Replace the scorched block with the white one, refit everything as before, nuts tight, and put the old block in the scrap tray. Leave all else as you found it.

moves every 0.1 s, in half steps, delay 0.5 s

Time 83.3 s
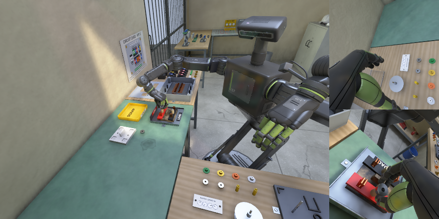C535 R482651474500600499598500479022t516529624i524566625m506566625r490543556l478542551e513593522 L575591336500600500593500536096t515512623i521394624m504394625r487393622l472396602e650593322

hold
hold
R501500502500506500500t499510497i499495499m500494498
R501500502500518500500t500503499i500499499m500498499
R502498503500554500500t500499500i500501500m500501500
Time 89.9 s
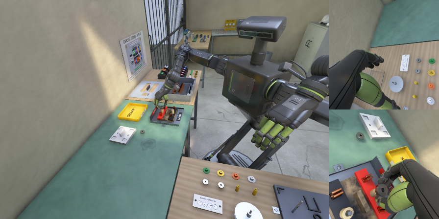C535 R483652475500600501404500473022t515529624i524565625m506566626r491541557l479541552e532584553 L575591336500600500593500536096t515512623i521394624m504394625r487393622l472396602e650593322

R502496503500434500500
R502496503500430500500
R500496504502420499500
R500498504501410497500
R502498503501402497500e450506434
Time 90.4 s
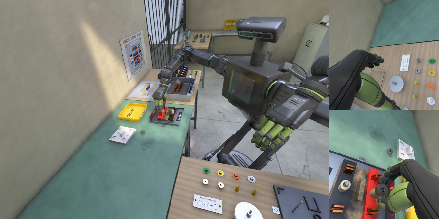C535 R483652475500600501448501415022t515529624i524565625m506566626r490542556l478542551e535586557 L575591336500600500593500536096t515512623i521394624m504394625r487393622l472396602e650593322

R502498503501398497500
R502498503502398499500t499514496m499490495r500501500
R502498503502396499500e456502410
R502498503502396499500
R501498502502398499500
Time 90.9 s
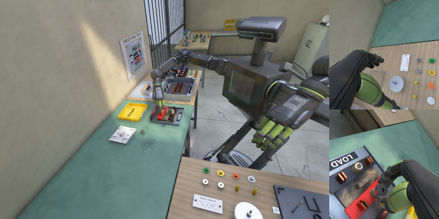C535 R483651475499600501509501400022t516529624i524566625m506566626r490542556l478542551e528591550 L575591336500600500593500536096t515512623i521394624m504394625r487393622l472396602e650593322

R501498502502398499500e478498419
R500498500502398499500
R500498500501398502500e491490447
R500498500500406500500
R501498502500440500500
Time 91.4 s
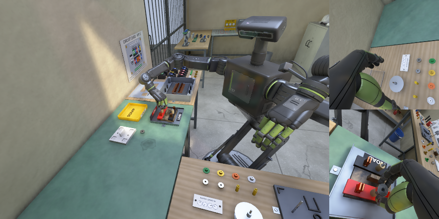C535 R482651475499600499591501459022t515529624i524565625m505566625r490543556l478542551e515592527 L575591336500600500593500536096t515512623i521394624m504394625r487393622l472396602e650593322

hold
R501498502
hold
Rt500511497i499494498m501493497
R501498502500506500500t500504499i500498499m500498499
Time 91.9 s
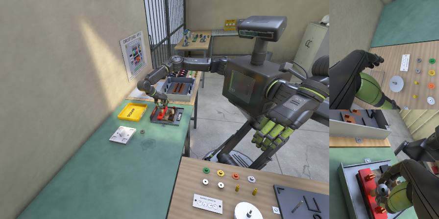C535 R482651474500600500586500551022t514529624i524565625m505565625r490543556l478542551e511591511 L575591336500600500593500536096t515512623i521394624m504394625r487393622l472396602e650592322

R501498502500518500500t500499500i500501500m500501500
R502498503500552500500t500497500i500503500m499503500e502502511
R502498503500586500500t500495500i500505500m500504500
R500498504498602501500e509506549
R501498506498604501500i500503500m500503500r500499502l500499501
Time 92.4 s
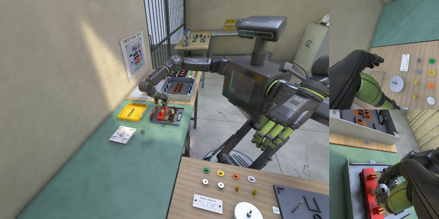C535 R482651474500600500582500558022t515528624i524565625m506566625r490543556l478542551e511590511 L575591336500600500593500536096t515512623i521394624m504394625r487393622l472396602e650592322

R503498505497604499500i499501500m500502500r500497503l500498503
R503498505497604499500t501499500i499501500m501501500r500498506l501498506e526502585
R502498503500606500500r500500504l500499503
R504498502500606500500r500500503l501498503e544496590
R504496502498604501500r500500502l501499503
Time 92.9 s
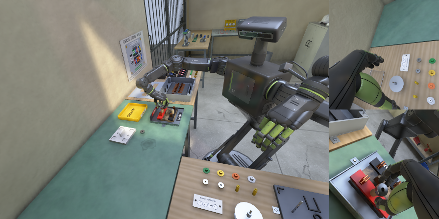C535 R482651474499600501600501494032t514523624i525570625m505570625r490543556l478542551e512591517 L575591336500600500593500536096t515512623i521394624m504394625r487393622l472396602e650593322

R504496502497602502500l501499503e554490580
R503496501497596502500r500500502
R503496498498588501500r500500502l500500502e544480548
R503498498500578500500r500500502
R503496498498570501500
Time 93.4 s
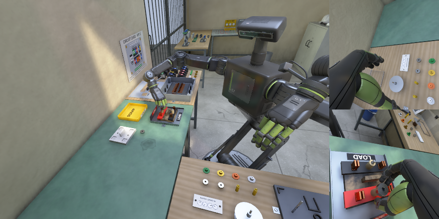C535 R483651475500600501549501413034t515522624i524572625m506572625r490541562l478539556e521592540 L575591336500600500593500536096t515512623i521394624m504394625r487393622l472396602e650593322

R503496498498566501500r500500501
R504498500499564498500e511494510
R503498501499564498500e503510505
R500498500500568500500e493522497
R500498500500572500500e486526492
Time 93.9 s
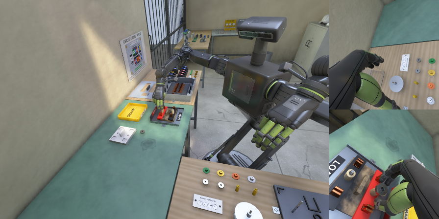C535 R483651475500600501468501405034t515522624i524572625m506572625r490541565l479539560e533588555 L575591336500600500593500536096t515512623i521394624m504394625r487393622l472396602e649593322

R499498498498580501500
R497498499498588501500
R499498498499596498500e451484439
R501500497499602498500
R499500498500604500500e445484411
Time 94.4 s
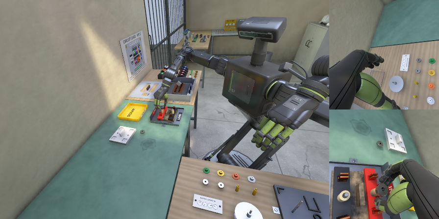C535 R483651475501600501418501442034t515522624i524572625m506572625r490541566l479539560e535588557 L575591336500600500593500536096t515512623i521394624m504394625r487393622l472396602e649593322

R498500501502606499500
R498500501501606497500e459496410
R500502500501606497500e468484409
R501500502501604497500e479462412
R501498502501604497500e488462423
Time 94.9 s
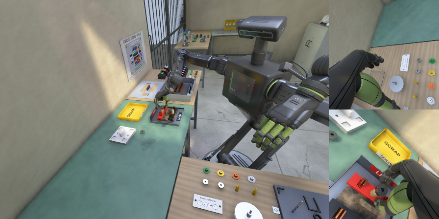C535 R483651474500600499402501517034t515522624i524572625m506572625r490541566l479539560e524588545 L575591336500600500593500536096t515512623i521394624m504394625r487393622l472396602e650592322

R500498504500606500500e491476433
R499498506500602500500e494486445
R500498504500568500500
R501498502500526500500
hold
